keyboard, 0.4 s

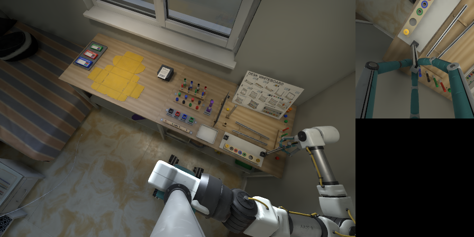R 648 973 183, 0 100 -1, 35 1 94, 14, tips 0 -13 200, 12 6 201, -11 7 201. Base. Camera 1254, -1 93 36, 100 1 0

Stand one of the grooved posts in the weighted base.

> f15 e2 x13
